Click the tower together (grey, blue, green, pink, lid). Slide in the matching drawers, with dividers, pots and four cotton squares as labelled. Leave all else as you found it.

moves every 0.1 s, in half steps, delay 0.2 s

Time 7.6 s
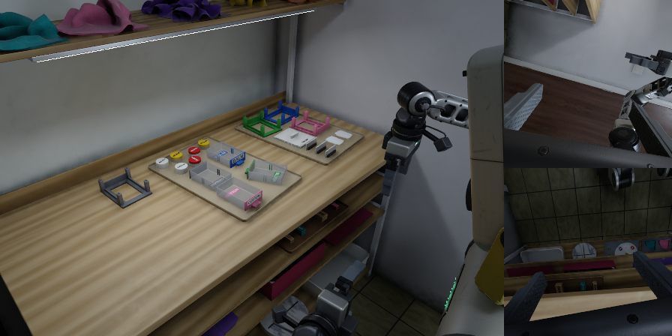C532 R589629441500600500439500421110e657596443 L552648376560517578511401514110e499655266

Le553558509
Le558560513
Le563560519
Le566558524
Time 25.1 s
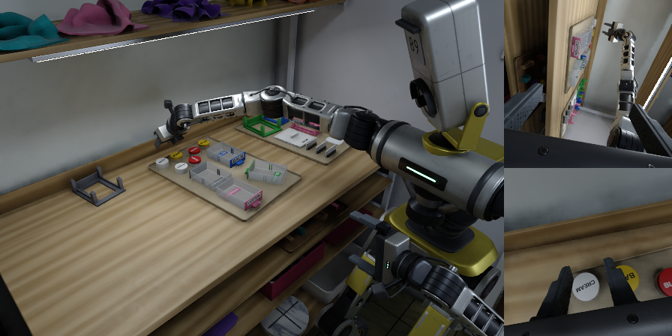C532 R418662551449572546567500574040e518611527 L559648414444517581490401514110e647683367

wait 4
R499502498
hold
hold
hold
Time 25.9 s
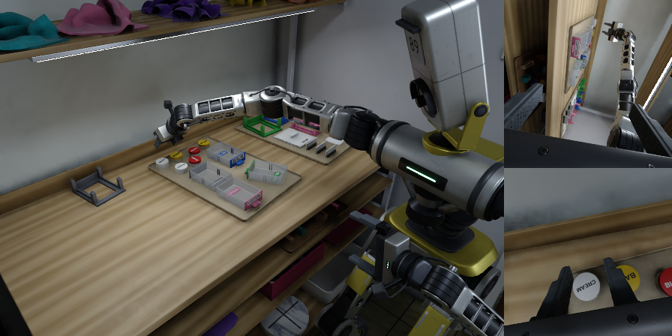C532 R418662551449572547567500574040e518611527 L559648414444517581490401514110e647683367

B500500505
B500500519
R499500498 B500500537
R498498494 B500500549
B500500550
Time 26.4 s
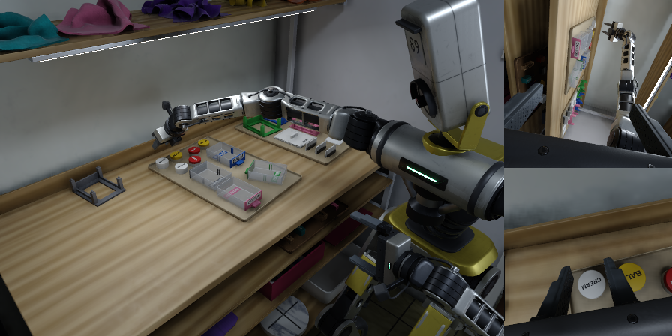C532 R414662544447572545565500576040e513611521 L560648412441517579490402514110e651683369

B500500540
B500500522
R501502504 B507500504
R502502506 B520500492
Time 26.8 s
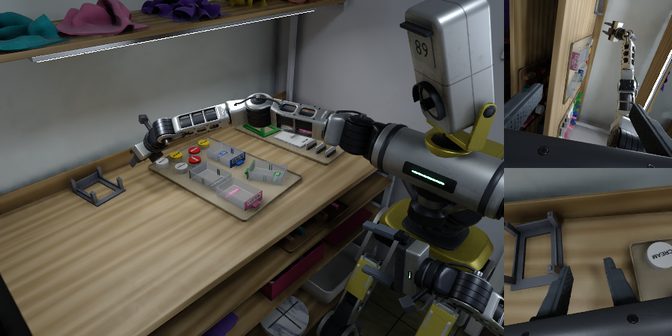C532 R403662515442572537554500584040e505611508 L565648405431517570488401512110e659683373

B536500487
B546499486
B548499486
B541499488
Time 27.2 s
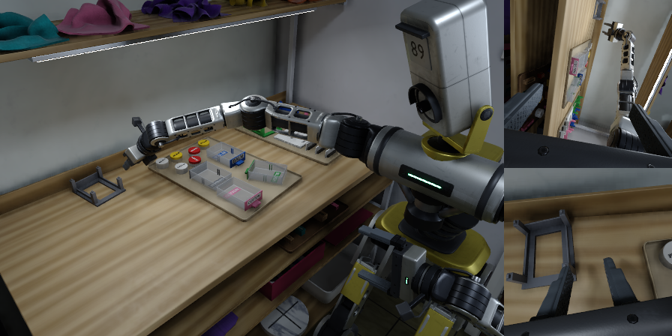C532 R397662513442572539556500583040e498611503 L557648399432517572488401513110e648683363

B527500492
R501498502
hold
hold
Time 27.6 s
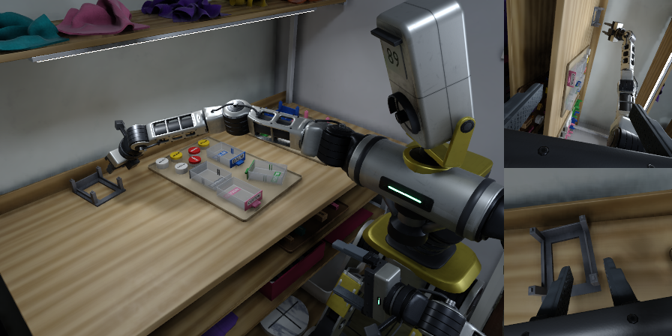C532 R388662509444572540558500581040e490611497 L544648390435517574488402513110e636683353

hold
hold
hold
R500512500
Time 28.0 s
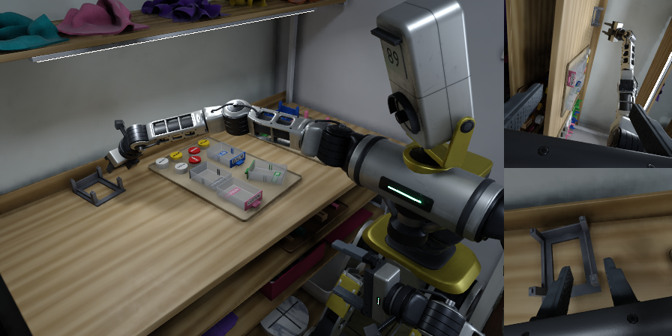C532 R389662510444572540558500581040e490611497 L545648390435517574489401513110e637683354

R500528500
R501548502
R501560502
R501556502
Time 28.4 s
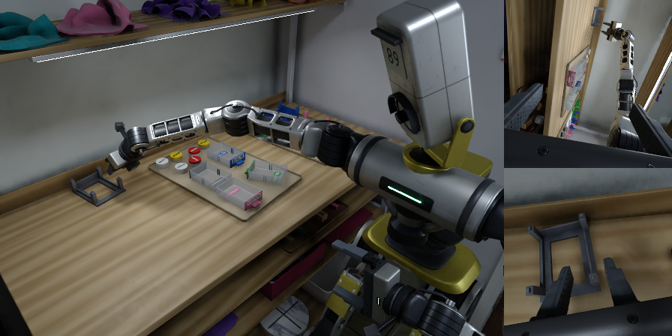C532 R389666510444572540558500581040e490612496 L545648390435517574489401513110e637683354

R500542500
R501520502
hold
hold
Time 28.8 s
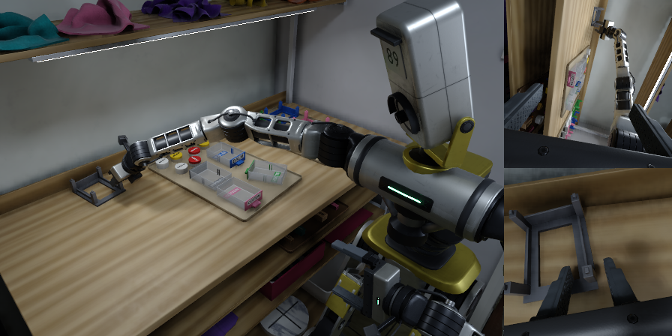C532 R389677510444572540558500581040e489616494 L545648390435517574489401513110e637683354

R499500498
hold
hold
hold
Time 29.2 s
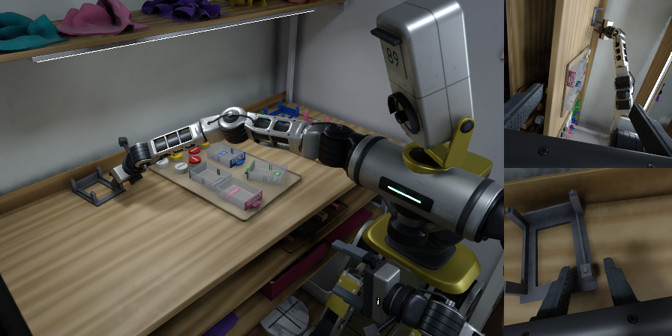C532 R389677510444572540558500581040e488616494 L545648390435517574489401513110e637683354

hold
R501500502
hold
R501498502
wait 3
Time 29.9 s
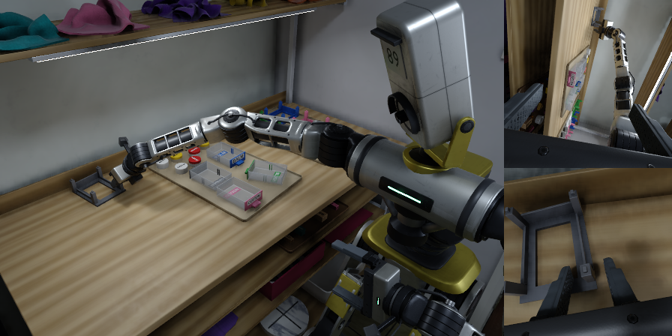C532 R389677510444572540558500581040e489615494 L545648390435517574489401513110e637683354

R500502500500500500460
hold
R500500500
hold
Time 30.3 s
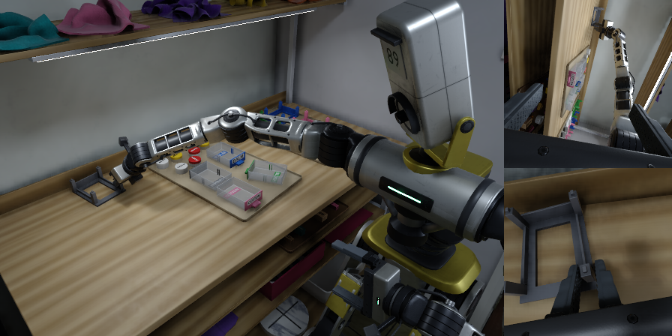C532 R389677510444572540558500581011e489615494 L545648390435517574489401513110e637683354

R500486500
R502462499
R509452489
R521464471
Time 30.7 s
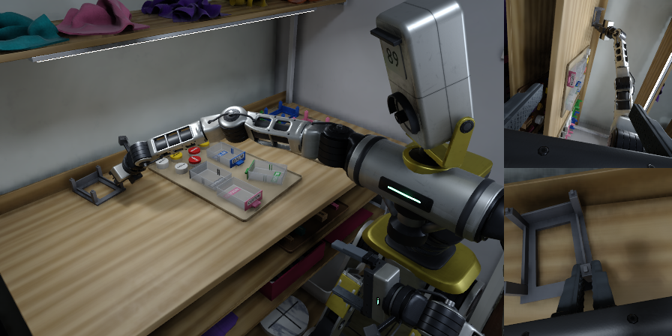C532 R389673510444572540558500581011e489614496 L545648390435517574489401513110e637683354

R537484445
R554496417500502500500
R566500399
R572500390500502500500
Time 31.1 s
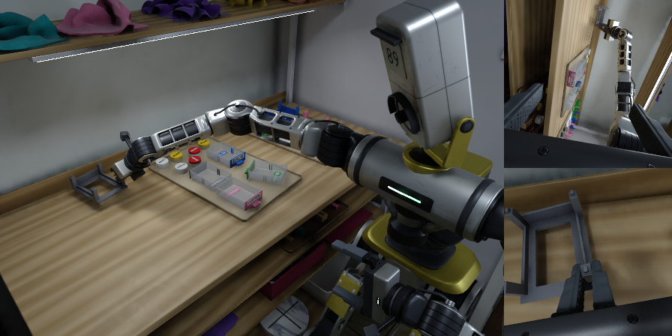C532 R397668499444572540559500581011e493612502 L545648390435517574489401513110e637683354

R575502388500504500500e497494492
R577502387e488490479
R576502385e481488469
R574504386500502500500
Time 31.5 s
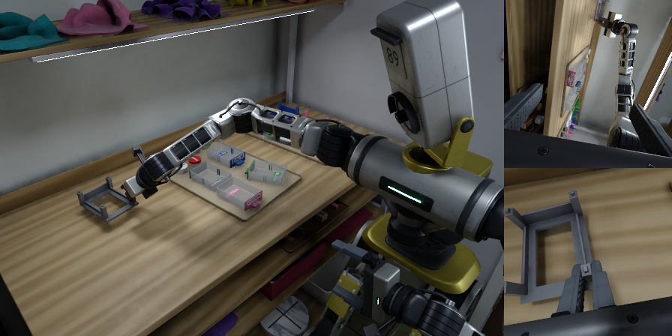C532 R413668475444572542560500580011e493611502 L545648390435517574489401513110e637683354

R575504388
R575504391500502497500
R567504404500502497500
R551502423e477490440
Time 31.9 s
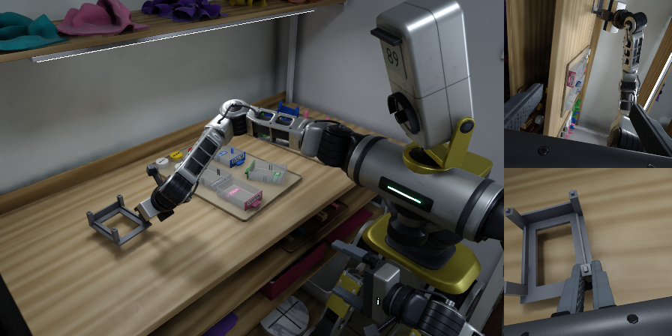C532 R429669452445572542561500579011e487609491 L545648390435517574489402513110e637683354

R531502451500502500500
R515500477
R505500494
hold
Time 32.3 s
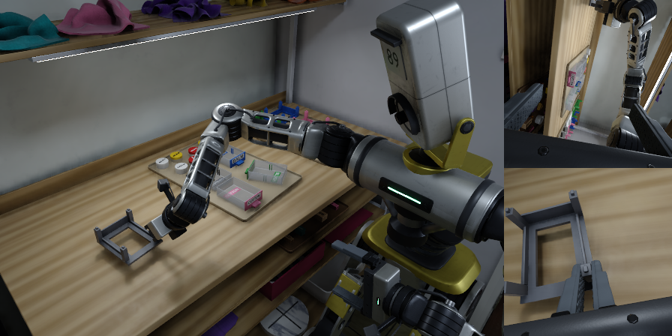C532 R436669440445572543562500578011e484608483 L545648390435517574489401513110e637684354

hold
B495500503
B483500510
B467499519
B455499526
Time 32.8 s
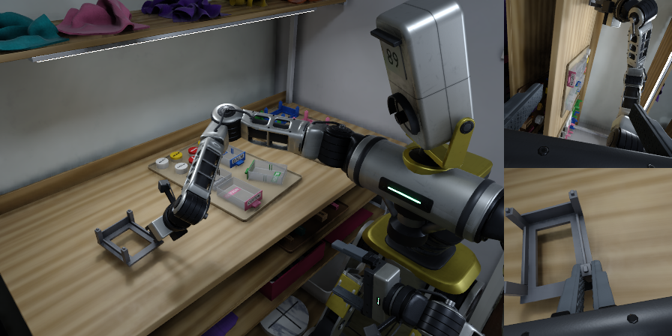C532 R437669440445572543562500579011e485608483 L546648391434517573488402513110e640684356

R502498499 B452499529
B457499526
R499502498 B470499518
R500502503 B487500506
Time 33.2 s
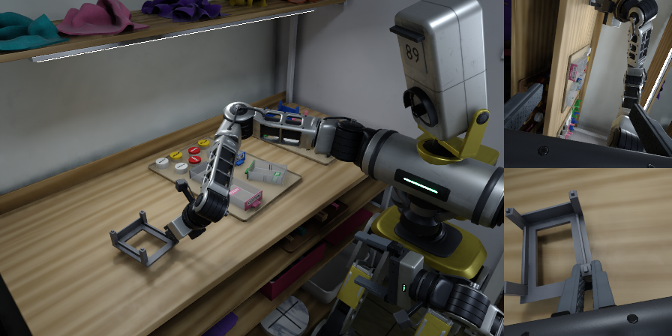C532 R450669440442572539555500583011e495608487 L563648400429517568488401512110e659684372

B499500490
B503500471
R497500502 B502500455
R499500506 L500500503 B500500445
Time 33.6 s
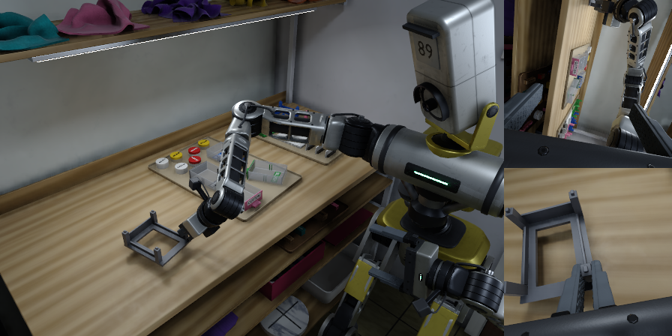C532 R454669444442572539555500583011e498608492 L566648403429517568488401512110e660684374

B499500443
B499500449
B500500464
R500498497 B500500484
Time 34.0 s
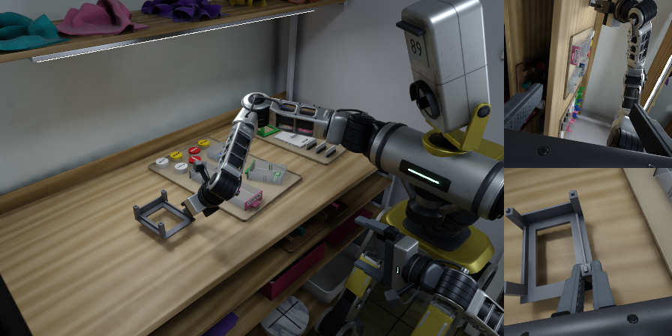C532 R456669471449572547568500573011e508608512 L560648413441517579490402514110e648684368

R498498494 L500500497
R499498496
hold
hold
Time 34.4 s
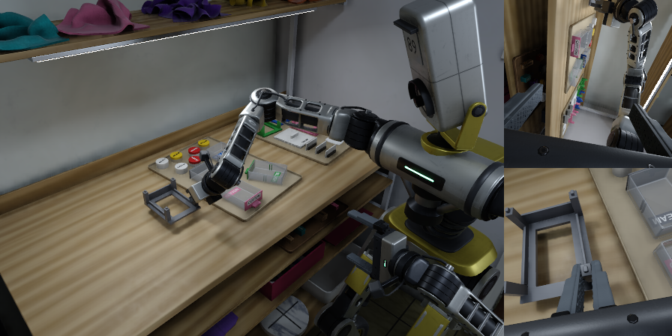C532 R457669477451572550571500570011e510608514 L559648415444517581490401514110e646684367

hold
R500512500
R500526500500502500500
R500536500
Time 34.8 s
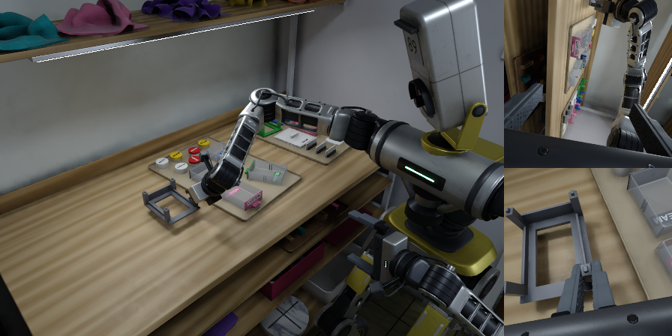C532 R457670477451572550571500570011e509608514 L559648415444517581490401514110e646684367

R499536498
R499524498
hold
hold
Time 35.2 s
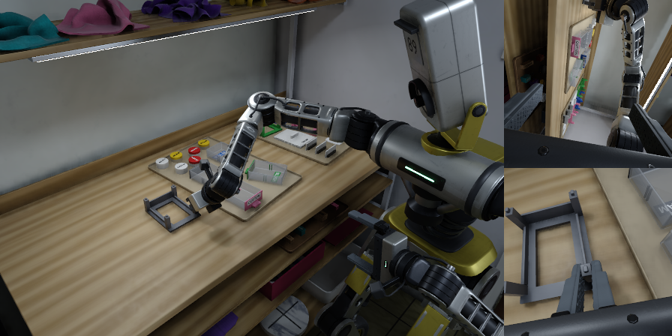C532 R457677477452572550572500570011e508611512 L559648415444517581490402514110e646684367

R501502502499500498525
hold
R500500500
hold
R500498497
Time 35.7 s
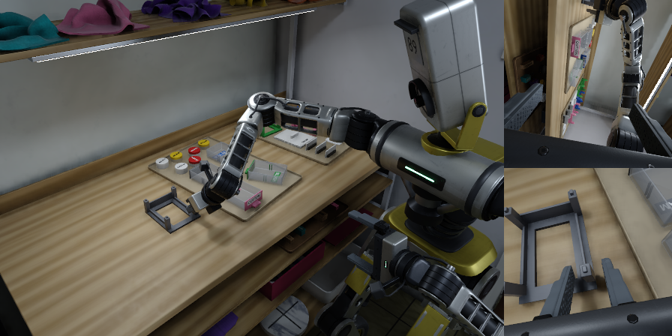C532 R457677478452572550572500570036e509611512 L559648415444517581490401514110e646684367

R507488493
R517474483501500502500
R530454469
R539440462
R538440485499500498500
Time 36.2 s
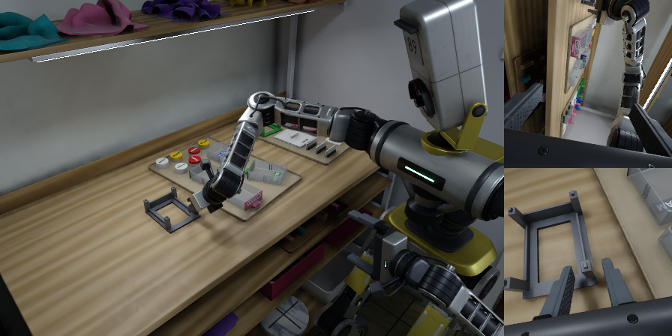C532 R459673475452572550572500570036e508609511 L559648415444517581490401514110e646684367

R528454519
R511476568498500497500
R500490603495498496500
R493498625495498496500
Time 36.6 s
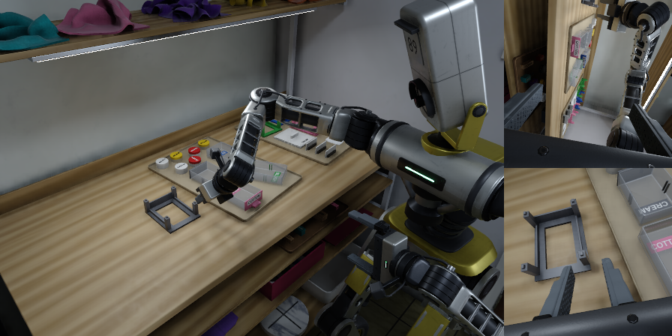C532 R466662475452573549571500570036e512607519 L559648415444517581490401514110e646684367

R493500632497498495500
R493500632497500495500
R493500635498500497500
R493500635498498497500e592542560
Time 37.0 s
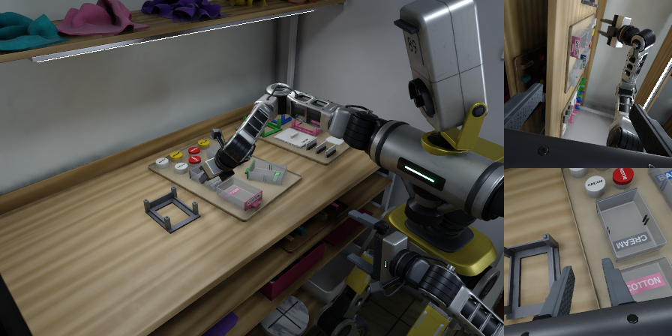C532 R465661501454576546570500571036e529613540 L559648415444517581490401514110e646684367

R494500634497498495500e586542549
R492500631495498496500
R493500632498498497500
R494498634498498497500
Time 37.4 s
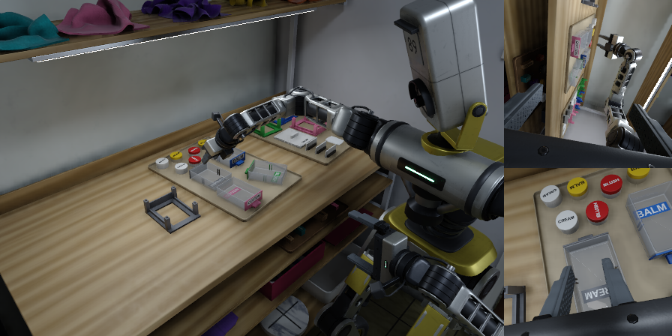C532 R464661530456579543570500572036e547621551 L559648415444517581490401514110e646684367

R494498634497498495500e537516511
R493500632497498495500e523514505
R492500631498498497500e508510501
R496498630498498497500
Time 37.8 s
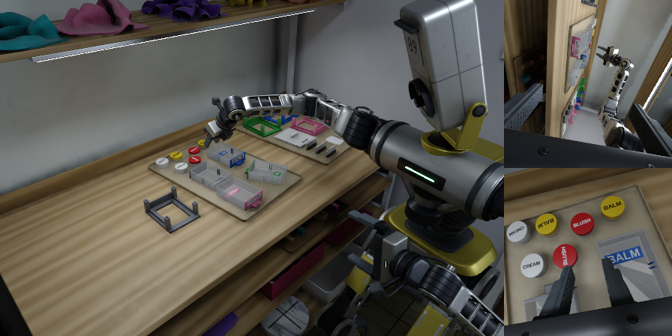C532 R462661559458582540569500573036e556624554 L559648415444517581490401514110e646684367

R506498626498498497500
R531498613497498495500
R558498599497498495500e526510506
R586500586498498497500e551518510
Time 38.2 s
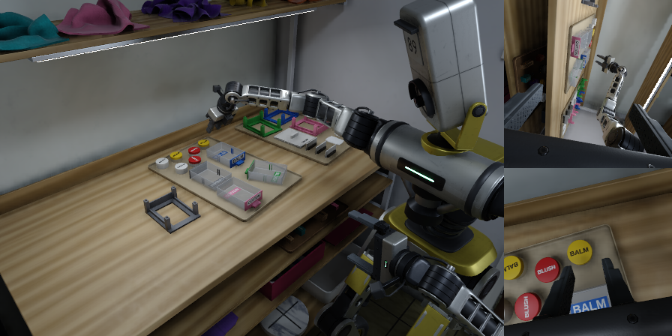C532 R463661587460584537568500573036e556624554 L559648415444517581490401514110e646684367

R602502578498498497504e564518511
R609500575497500495500e565512508
R611500573497500495500e561506506
R614502574497498495500e554504503
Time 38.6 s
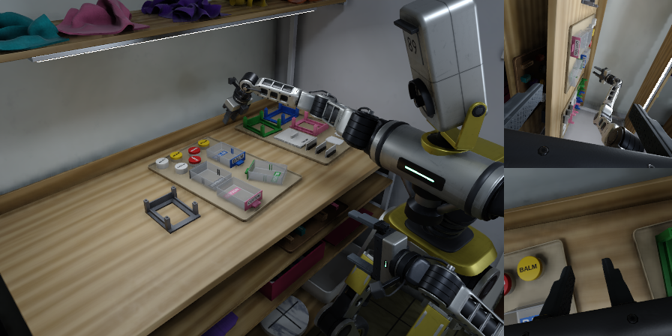C532 R482661605462586534567500574040e569628556 L559648415444517581490401514110e646684367

R612500575497498495500e546496502
R611502573497498495500e536492502
R611502573497498495500e524488503
R609502575497498495500e511482502
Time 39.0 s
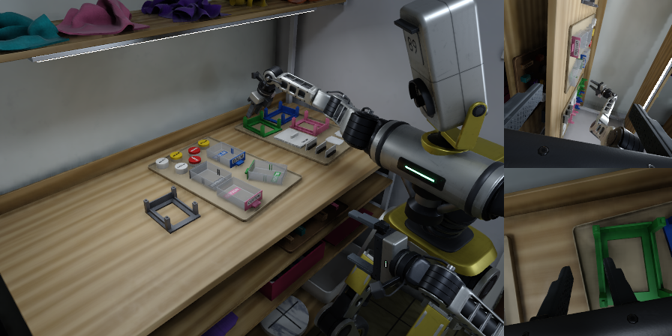C532 R507661621465588531566500575040e579627556 L559648415444517581490401514110e646684367

R603500569497500495500
R581500553498500497500
R557500538
R531500522500500497500
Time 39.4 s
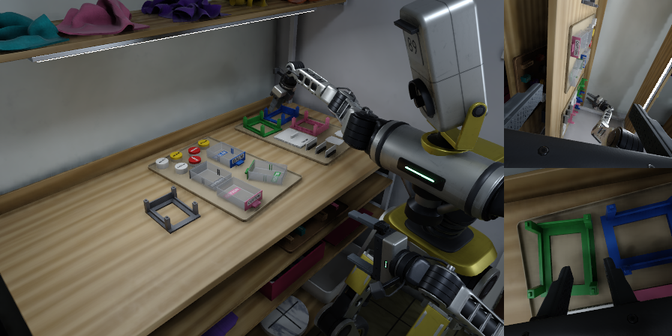C532 R530662636467590528566501576040e579622557 L559648415444517581490401514110e646684367

R511500509
hold
hold
hold
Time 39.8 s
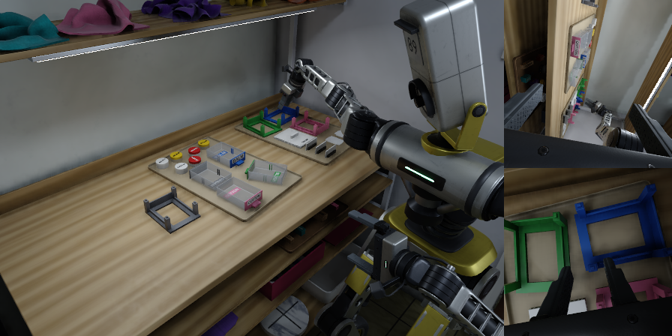C532 R535662640468591527565500576040e577620558 L559648415444517581490401514110e646684367

R500512500
R501528502
R501548504
R500560503500498500500
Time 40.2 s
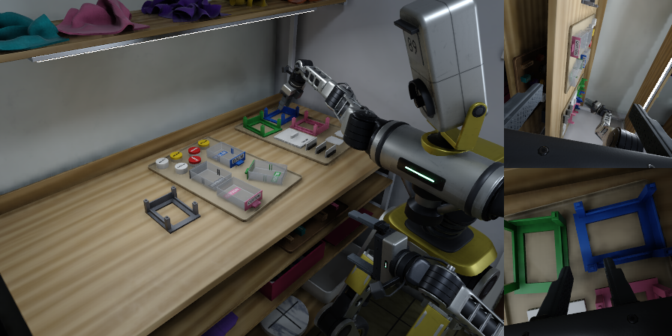C532 R535664640468591528565500576040e577621557 L559648415444517581490401514110e646684367

R500556503
R501540502
R500520500
hold
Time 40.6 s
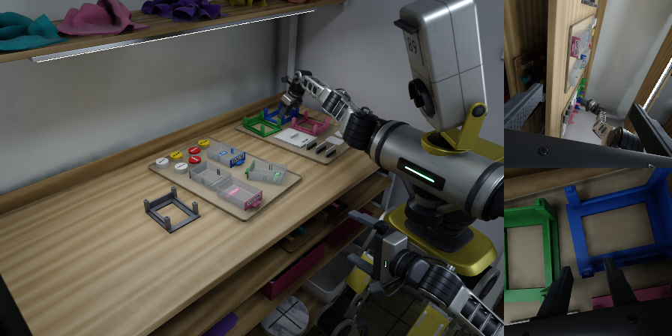C532 R535675641468591527565500576040e574625557 L559648415444517581490401514110e646684367

hold
hold
R500498500500500500460
hold
R500500500
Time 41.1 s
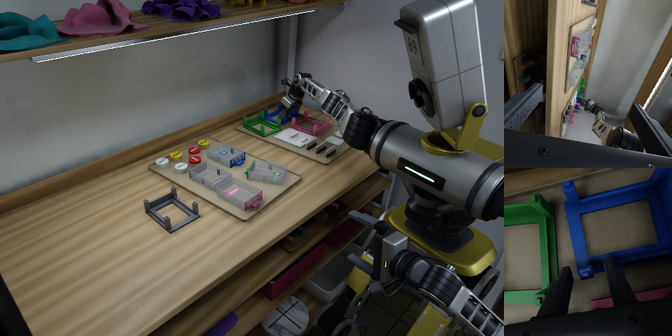C532 R536676641468591527565500576035e574626557 L559648415444517581490401514110e646684367

hold
R500488500
R500466500
R499444498499502498500
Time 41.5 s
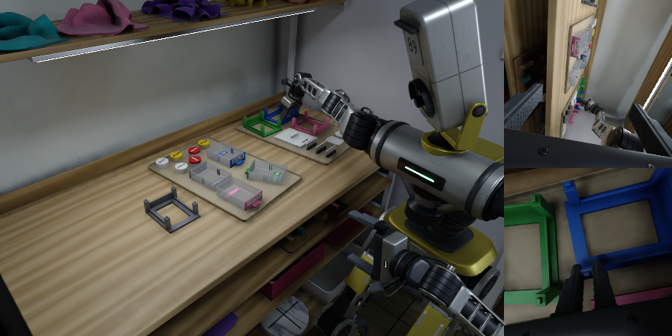C532 R536675641468591527565500576013e575625557 L559648415444517581490402514110e646684367

R497432495498506497500
R492418489495512493500
R492400481493516490500
R485396469492514489500
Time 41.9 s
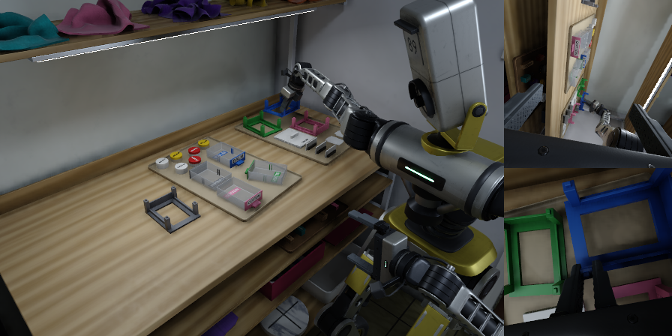C532 R535661640472592527568500573013e576618558 L559648415444517581490401514110e646684367

R477410450492506486500e498458501
R465440429494492485500e517484500
R459472411495478486500e536508499
R453496396497466485500e536520499
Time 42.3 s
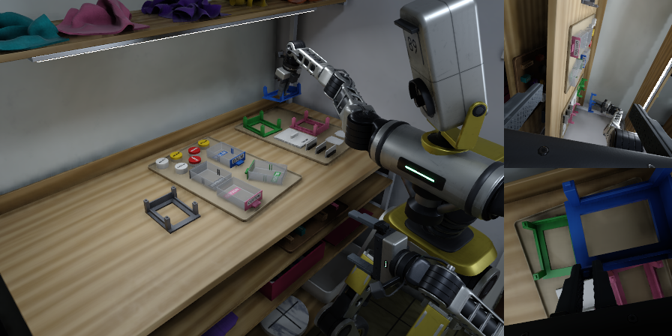C532 R530642629482596523571496571013e576609558 L559648415444517581490401514110e646683368

R448506385497460485500e524520500
R443508378497458485500e510516500
R444508376497458485500e500508500
R443508374498456484500e488486501
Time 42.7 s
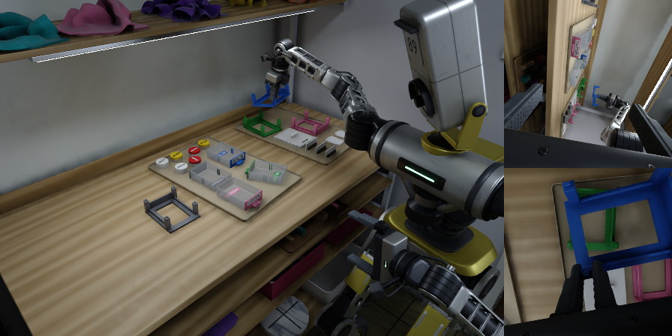C532 R519642606488598518549490587013e582612558 L559648415444517581490402514110e646684367

R443508374497456482500e480464499
R442508377496456483500e469452498
R442510377497458485500e458456496
R441508375497458485500e444464493
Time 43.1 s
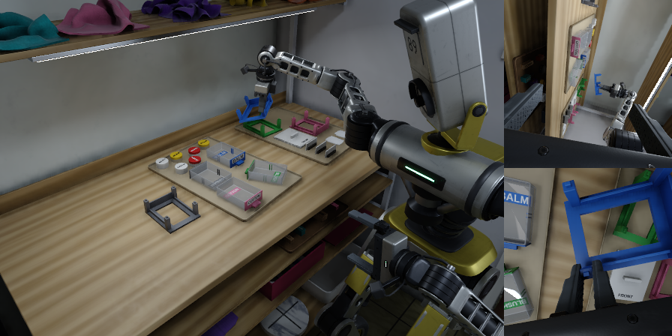C532 R507643579496599514518487598013e578606557 L559648415444517581490401514110e646684367

R442508377497458485500e431470490
R443508378498458484500e421478485
R443506378498458484500e410494480
R446506379497458485500e408498474
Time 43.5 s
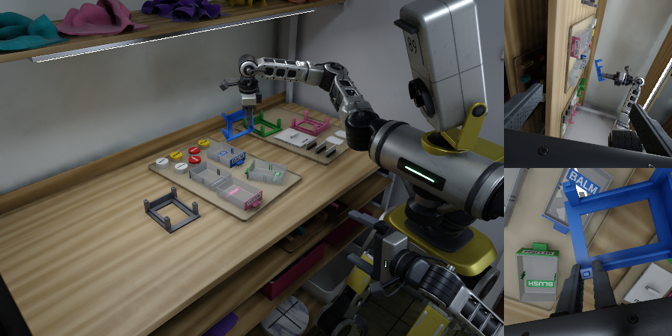C532 R495645553504599512486488598013e564599555 L559648415444517581490401514110e646684367

R450508381495458489500e414512472
R465510385490462500500
R487512392479470519500
R511514401469476539500
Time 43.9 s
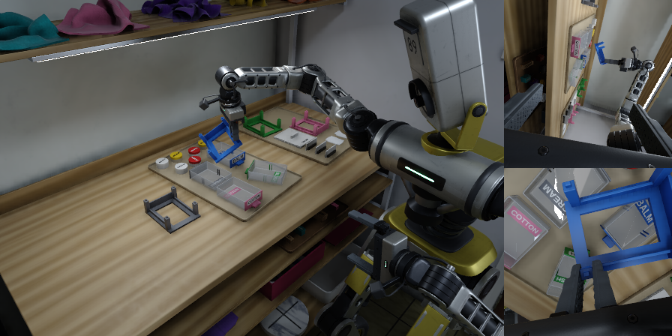C532 R485647527507599510456494590013e546602550 L559648415444517581490402514110e646684367

R534514412461482552500
R541512427460488551500
R535506449468494538500
R520502469480496524500e561510510
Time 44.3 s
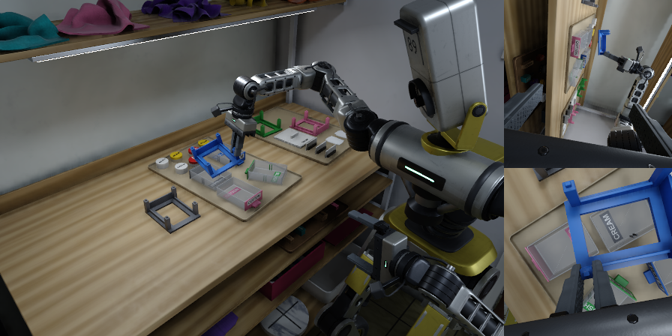C532 R490650508475596485444498583013e564598555 L559648415444517581490401514110e646684367

R508500487491498511500e528512505
hold
hold
hold
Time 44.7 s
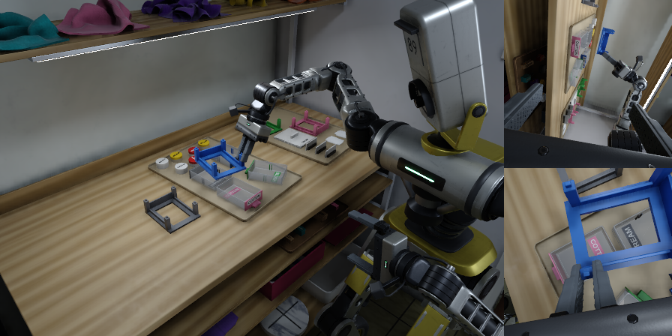C532 R492650504466591476443500582013e571600556 L559648415444517581490402514110e645684367

hold
hold
R500502503
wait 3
B500500503
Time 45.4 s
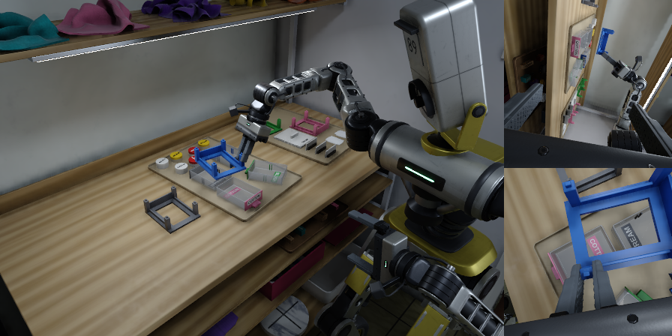C532 R492651504466591476443500582013e572600556 L559648415444517581490401514110e645684367

B500500516
B500500534
R498498497 B500500548
B500500551
L502500499 B500500545
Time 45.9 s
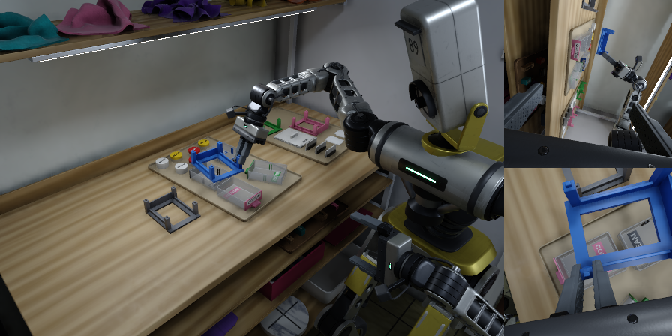C532 R488650495467591474437500578013e562600552 L561648411439517577489401514110e652684370

R501500502 B500500529
L500500500 B497500511
R502500503 L498500501 B486500500
B471500498
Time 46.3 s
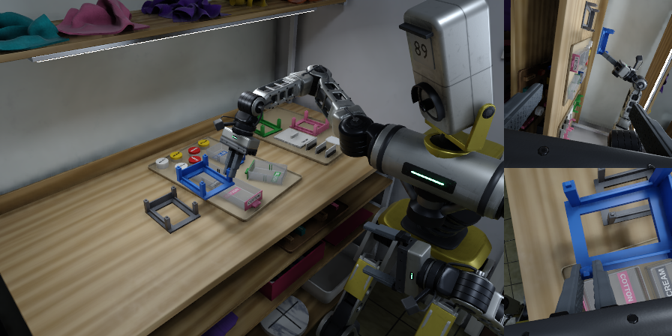C532 R483650480471591471429500570013e552600546 L565648405430517570488401512110e659684373

B458500499
R501498502498500501500 B452500500
B455500500
B467500500
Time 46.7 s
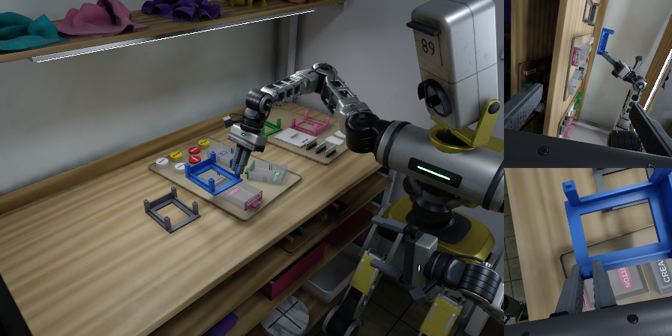C532 R493650490471591471429500571013e564600557 L574648414431517570488401512110e670684384

B484500500
hold
hold
hold
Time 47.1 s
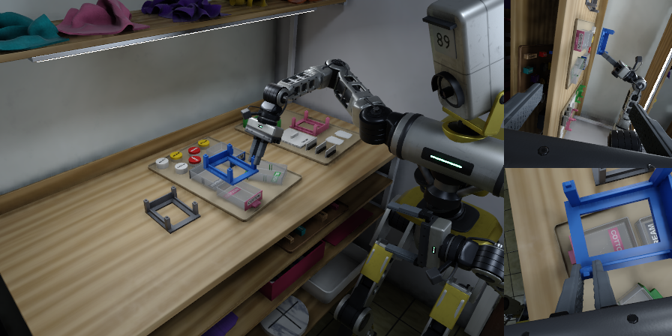C532 R502650499470591470429500571013e571600564 L583648423431517570488401512110e677684391

hold
hold
R498500484
R496500463
